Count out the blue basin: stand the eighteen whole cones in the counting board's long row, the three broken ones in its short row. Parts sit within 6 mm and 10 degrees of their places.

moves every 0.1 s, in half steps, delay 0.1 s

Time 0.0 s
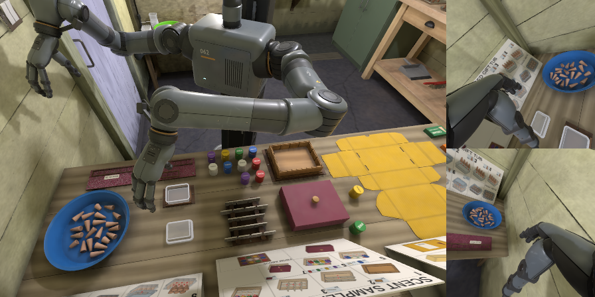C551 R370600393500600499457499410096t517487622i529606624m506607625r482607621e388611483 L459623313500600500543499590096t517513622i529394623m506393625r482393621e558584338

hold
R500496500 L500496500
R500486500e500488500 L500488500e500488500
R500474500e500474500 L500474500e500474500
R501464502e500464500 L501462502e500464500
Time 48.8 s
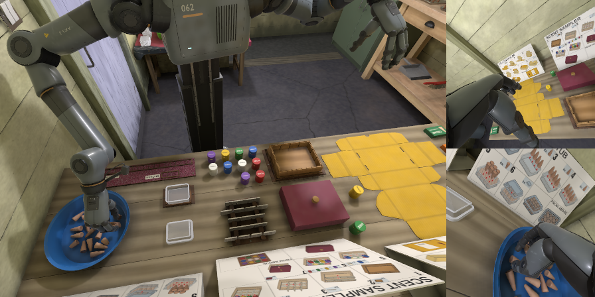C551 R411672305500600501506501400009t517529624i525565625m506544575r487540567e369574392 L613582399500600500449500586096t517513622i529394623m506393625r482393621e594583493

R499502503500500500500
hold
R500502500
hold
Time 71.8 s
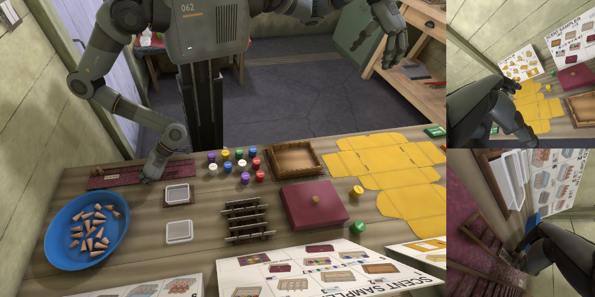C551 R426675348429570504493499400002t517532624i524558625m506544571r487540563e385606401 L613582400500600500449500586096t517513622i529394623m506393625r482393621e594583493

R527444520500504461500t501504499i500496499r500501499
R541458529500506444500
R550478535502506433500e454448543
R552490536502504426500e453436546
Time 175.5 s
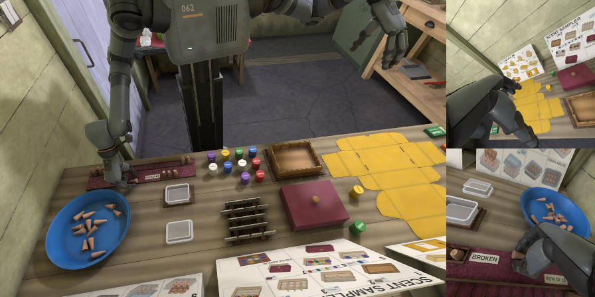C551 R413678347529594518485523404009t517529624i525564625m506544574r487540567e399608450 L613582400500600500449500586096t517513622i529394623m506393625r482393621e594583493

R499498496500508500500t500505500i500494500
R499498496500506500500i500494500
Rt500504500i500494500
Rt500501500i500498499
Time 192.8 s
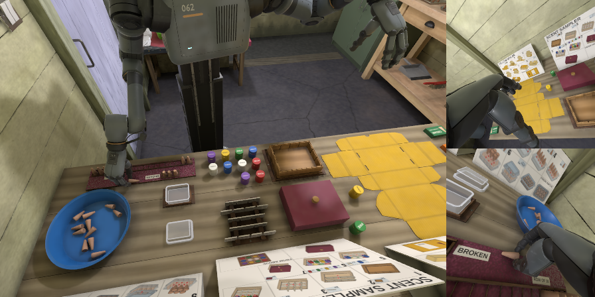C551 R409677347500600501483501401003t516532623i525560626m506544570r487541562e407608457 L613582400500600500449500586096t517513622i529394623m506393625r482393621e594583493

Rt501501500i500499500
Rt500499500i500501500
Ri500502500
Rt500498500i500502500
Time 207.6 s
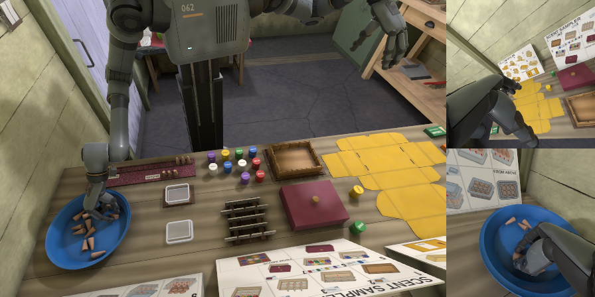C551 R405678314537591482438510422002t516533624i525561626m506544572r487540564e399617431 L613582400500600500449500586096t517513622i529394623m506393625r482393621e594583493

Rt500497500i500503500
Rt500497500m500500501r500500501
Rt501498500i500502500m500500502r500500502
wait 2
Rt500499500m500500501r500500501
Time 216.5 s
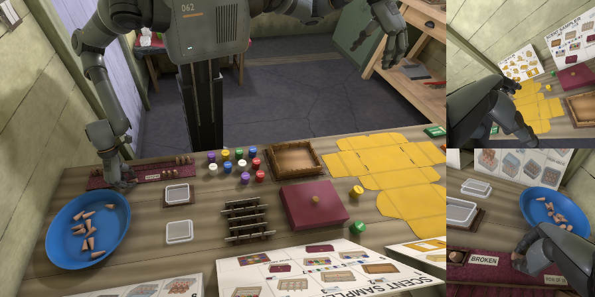C551 R413678347529594519484524404002t516532624i524558625m506544572r487540564e378592441 L613582400500600500449500586096t517513622i529394623m506393625r482393621e594583493

R495470504497496514500
R491472510491490531500
R487480516485484551500
R484488521481482563500e527516532
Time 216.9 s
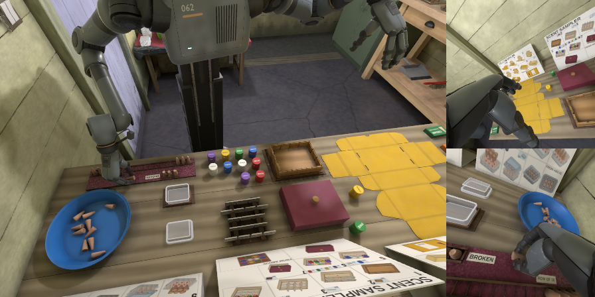C551 R411673348516597516485519403002t516532623i524558625m506544570r487540562e378591444 L613582400501600500449500586096t517513622i529394623m506393625r482393621e594583493

R484494521479482568500e534520532
R483500522476482571500e538522533
R481504524474482572500e537520529
R482506526473484570500e529516519
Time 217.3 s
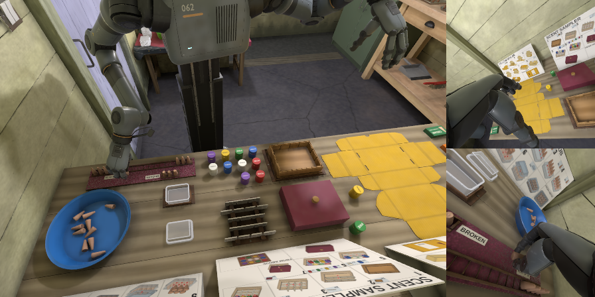C551 R406671352465594500494498400002t516532623i524558625m506544570r487540562e385595451 L613582400500600500449500586096t517513622i529394623m506393625r482393621e594583493

R480508527473484570500e520514507
R479512525471484571500e512518493
R479514525470486567500e508524482
R481516522470488561500
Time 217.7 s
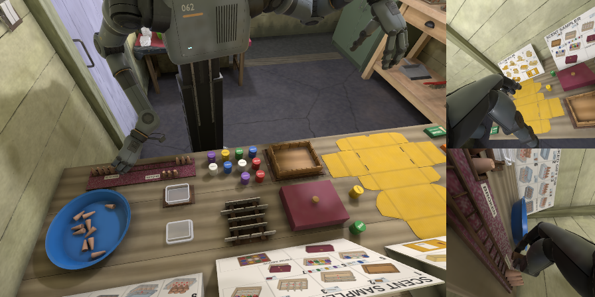C551 R401672357424561477513479403002t516532623i524558625m506544570r487540562e390599453 L613582400500600500449500586096t517513622i529394623m506393625r482393621e594583493

R484516519473488553500
R488514513482492537500
R492514507489496521500
R497508503495500510500
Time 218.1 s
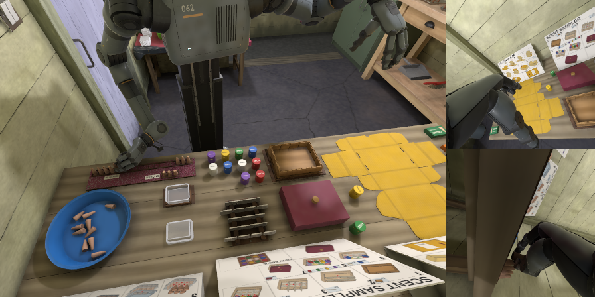C551 R396673360410522461531470410002t516532623i524558625m506544570r487540562e392605448 L613582400500600500449500586096t517513622i529394623m506393625r482393621e594583493

R498502501
R500500500500500500500
hold
hold
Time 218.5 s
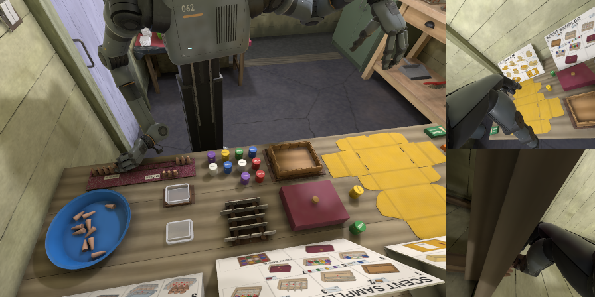C551 R396674361410517461533469411002t516532623i524558625m506544570r487540562e393606446 L613582400500600500449500586096t517513622i529394623m506393625r482393621e594583493

hold
R499502498
R500508500
R500510500499500498500
R500510500
R500512500
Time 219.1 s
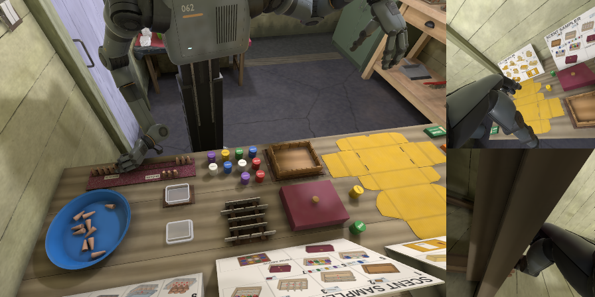C551 R396676361410517460533468411002t516532623i524558625m506544570r487540562e394607446 L613582400500600500449500586096t517513622i529394623m506393625r482393621e594583493

R500510500
R500506500
hold
R500500500
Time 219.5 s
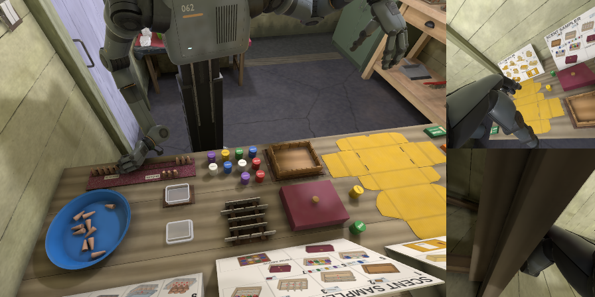C551 R396677361410517460533468411002t516533623i524558625m506544570r487540562e394608445 L613582400500600500449500586096t517513622i529394623m506393625r482393621e594583493

hold
hold
hold
hold
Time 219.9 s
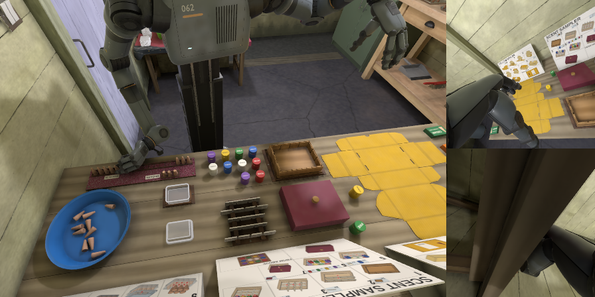C551 R396677361410517461533468411002t515533623i524558625m506544570r487540562e394608445 L613582400500600500449500586096t517513622i529394623m506393625r482393621e594583493

hold
Rt502504500m500500499r500501500
Rt501502500i500498499
Rt500499500i500501500m500500501r500499500
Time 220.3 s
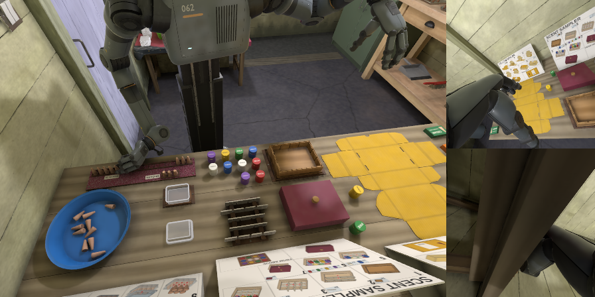C551 R396677361410517461533468411002t515533623i524558625m506544570r487540562e394608445 L613582400500600500449500586096t517513622i529394623m506393625r482393621e594583493

Rm500500501r500499500
Rt500498500i500502500
Rt500497500i500502500
Rt500495500i500504500
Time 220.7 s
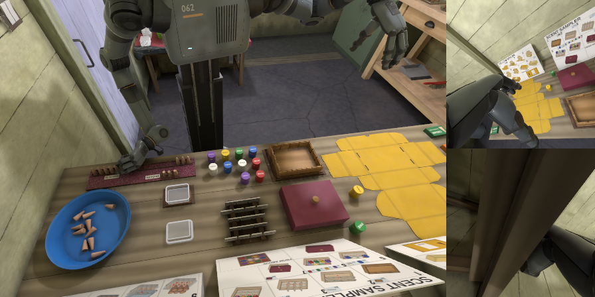C551 R396677361410517460533468411003t515532623i525560625m506544571r487540562e394608445 L613582400500600500449500586096t517513622i529394623m506393625r482393621e594583493

Rt500494500
Rt501495500
hold
Rt501498500
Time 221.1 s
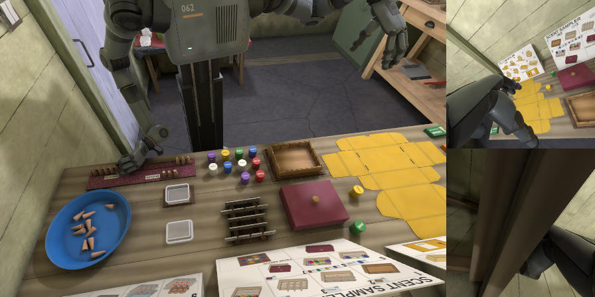C551 R396677361410517461533468411011t515526623i525563625m506544571r487540562e394608445 L613582400500600500449500586096t517513622i529394623m506393625r482393621e594583493

Rt501499500
Rt501500500
Rt500502500
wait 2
R500488500t500502500
R500474500
R500464500i500501500m500500501r500500501
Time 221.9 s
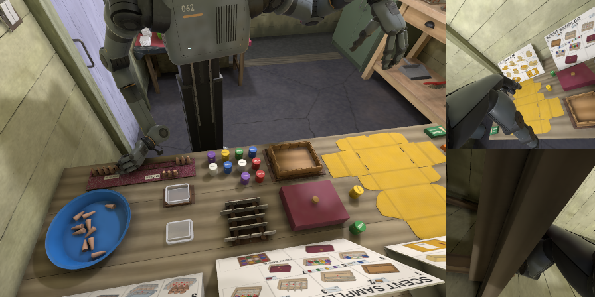C551 R396676361410517460533468411011t516526623i525564625m506544571r487540562e394607446 L613582400500600500449500586096t517513622i529394623m506393625r482393621e594583493

R500458500t501502500m500500503r500500503
R499444485502508493500t501501500m500500503
R499430468506520483500m500500503r500500503
R499434441510536470500
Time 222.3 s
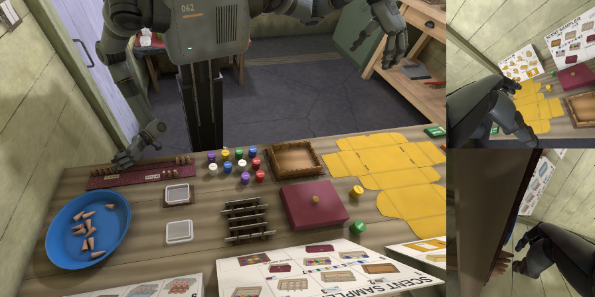C551 R396667360409520463530468410009t516528623i525564625m506544573r487540565e391603449 L613582400501600500449500586096t517513622i529394623m506393625r482393621e594583493

R498452415510550458500
R498472405507556450500
R497486403503556445500
R497492403497558446500e585578391
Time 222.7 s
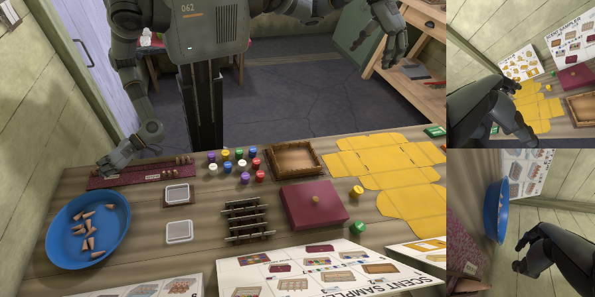C551 R395657344412548496489471405009t517528623i525565625m506544575r487540566e403613446 L613582400501600500449500586096t517513622i529394623m506393625r482393621e594583493

R497496407491558448500e557556367
R497498407485558448500e547536365
R496496410479556450500e535516371
R496498412474556454500e536504381
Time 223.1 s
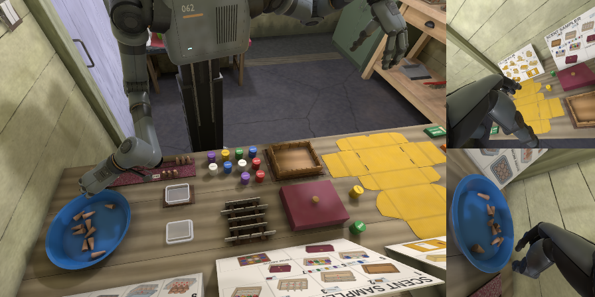C551 R395657325443579524439480423009t517528623i525565625m506544575r487540566e417626420 L613582400500600500449500586096t517513622i529394623m506393625r482393621e594583493

R493502415469558458500e542498392
R497514418464558462500e527490408
R497528420459558466500e518484425
R494544434463548476500
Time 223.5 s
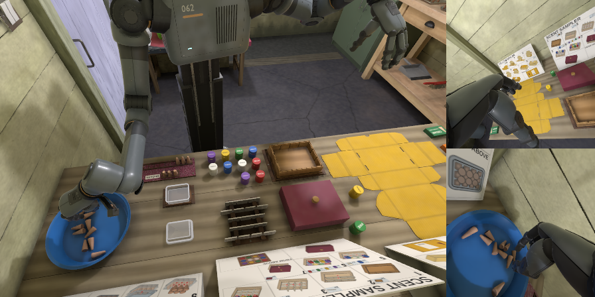C551 R395659306483597519408492461009t517528623i525565625m506544575r487540566e424625396 L613582400500600500449500586096t517513622i529394623m506393625r482393621e594583493

R497560452473534485500
R500558472484520491500
R500544489
R500524500496500501500
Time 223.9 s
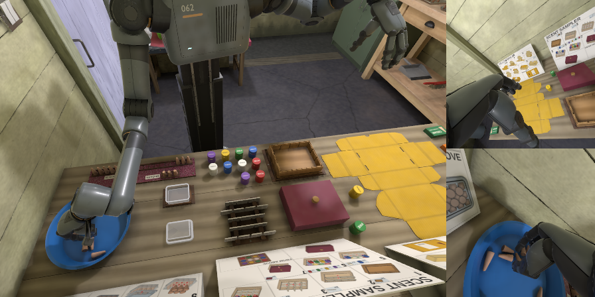C551 R395670294500600501401500489009t517528623i525565625m506544575r487540566e428623386 L613582400501600500449500586096t517513622i529394623m506393625r482393621e594583493

hold
hold
hold
hold
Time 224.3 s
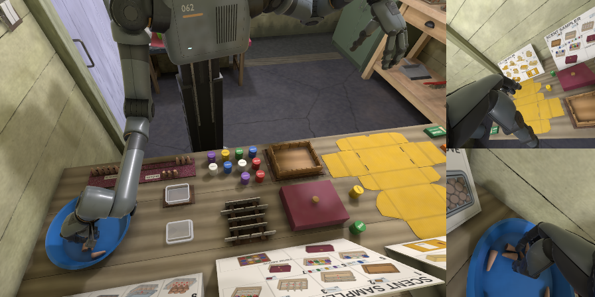C551 R395673294500600499401500490009t517528623i525565625m506544575r487540566e429623387 L613582400500600500449500586096t517513622i529394623m506393625r482393621e594583493

R500502500
R498506501
R496510500503498501500
R496510500
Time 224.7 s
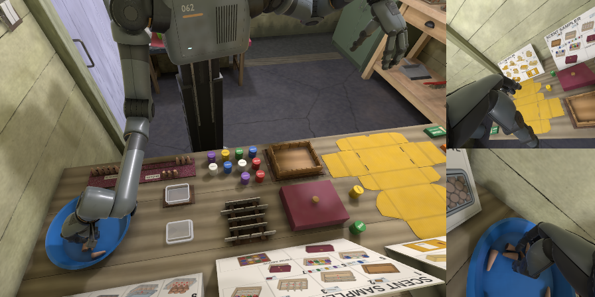C551 R395674294500600500401500489009t517528623i525565625m506544575r487540566e429623387 L613582400500600500449500586096t517513622i529394623m506393625r482393621e594583493

R497510499
R500510500
R500510500
R501512502
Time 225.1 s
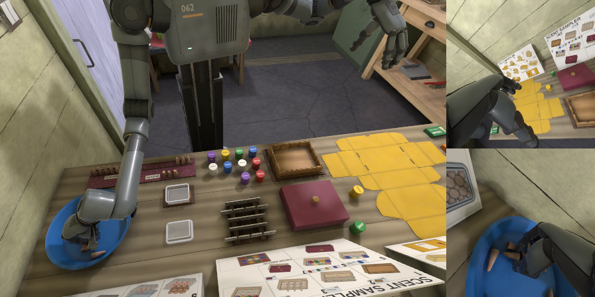C551 R394676294499600500401499489009t517528623i525564625m506544575r487540566e428623386 L613582400500600500449500586096t517513622i529394623m506393625r482393621e594583493

R500512500i500500499
R500512500
R500510500
R500500500
